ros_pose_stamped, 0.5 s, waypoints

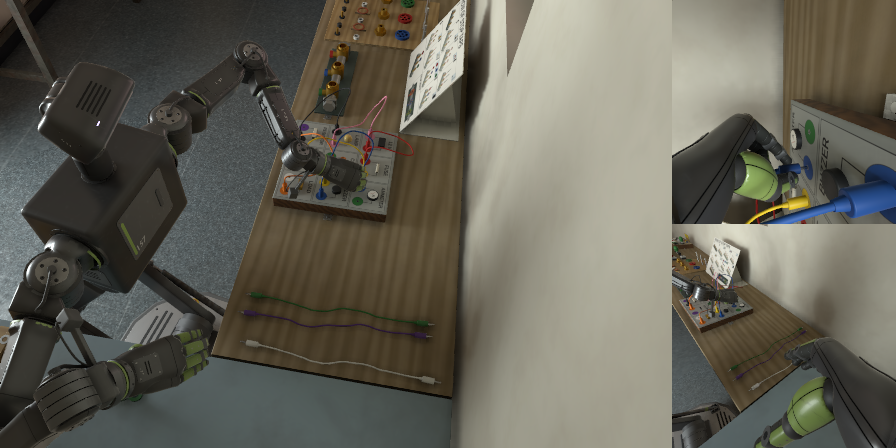R 322 -279 378, -31 38 -87, 77 64 1, 96, tips 15 -12 123, 21 106 124, 4 106 125, -13 107 122, -28 104 102. L 457 440 72, 30 66 -69, -94 34 -8, 2, tips 15 -34 125, 16 -57 126, 7 -45 65, -10 -42 58, -21 -40 53. Base. Camera 698 -531 1247, -18 56 -81, 94 33 2
right_pose: {position: {x: 0.3224, y: -0.2789, z: 0.3779}, orientation: {x: -0.410, y: -0.875, z: -0.112, w: 0.231}}
right_gripper: {position: 0.0960}
right_thumb: {thumb_x: 0.0150, thumb_y: -0.0121, thumb_z: 0.1231}
right_index: {index_x: 0.0211, index_y: 0.1057, index_z: 0.1242}
right_middle: {middle_x: 0.0040, middle_y: 0.1063, middle_z: 0.1253}
right_ring: {ring_x: -0.0125, ring_y: 0.1067, ring_z: 0.1216}
right_little: {little_x: -0.0281, little_y: 0.1044, little_z: 0.1022}
left_pose: {position: {x: 0.4566, y: 0.4403, z: 0.0724}, orientation: {x: -0.540, y: 0.743, z: 0.194, w: 0.345}}
left_gripper: {position: 0.0020}
left_thumb: {thumb_x: 0.0149, thumb_y: -0.0340, thumb_z: 0.1251}
left_index: {index_x: 0.0158, index_y: -0.0574, index_z: 0.1259}
left_middle: {middle_x: 0.0068, middle_y: -0.0445, middle_z: 0.0654}
left_ring: {ring_x: -0.0097, ring_y: -0.0420, ring_z: 0.0584}
left_little: {little_x: -0.0212, little_y: -0.0405, little_z: 0.0535}
base: {forward: 0.0000, left: 0.0000, turn_left: 0.000}

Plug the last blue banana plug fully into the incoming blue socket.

right_pose: {position: {x: 0.3225, y: -0.2786, z: 0.3778}, orientation: {x: -0.410, y: -0.875, z: -0.111, w: 0.231}}
right_thumb: {thumb_x: 0.0149, thumb_y: -0.0120, thumb_z: 0.1231}
right_index: {index_x: 0.0211, index_y: 0.1056, index_z: 0.1243}
left_pose: {position: {x: 0.4564, y: 0.4395, z: 0.0704}, orientation: {x: -0.540, y: 0.744, z: 0.194, w: 0.344}}
left_gripper: {position: 0.0005}
left_thumb: {thumb_x: 0.0162, thumb_y: -0.0422, thumb_z: 0.1228}
left_index: {index_x: 0.0168, index_y: -0.0492, index_z: 0.1232}
left_middle: {middle_x: 0.0068, middle_y: -0.0444, middle_z: 0.0654}
left_ring: {ring_x: -0.0097, ring_y: -0.0420, ring_z: 0.0582}
left_little: {little_x: -0.0209, little_y: -0.0404, little_z: 0.0536}
base: {forward: -0.0001, left: 0.0002, turn_left: 0.000}
